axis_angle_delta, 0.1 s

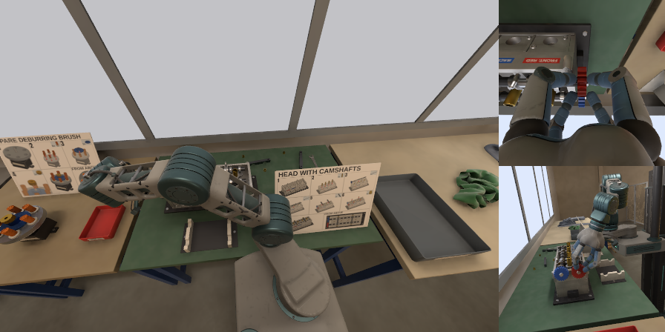R 448 499 162, 45 0 -89, 63 71 31, 33, tips 0 -26 156, 26 0 156, 0 26 156, -26 0 157. Base. Head -6 49. Camera 18 155 743, 66 -7 -75, -10 -99 0

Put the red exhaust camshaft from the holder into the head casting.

position: 0.0 0.0 0.0; gripper: 3.7; thumb: 0.0 -0.3 0.2; index: 0.2 0.0 0.1; middle: 0.0 0.2 0.1; ring: -0.2 0.0 0.1
base: 0.0 0.0 0.0
head: -0.2 0.0
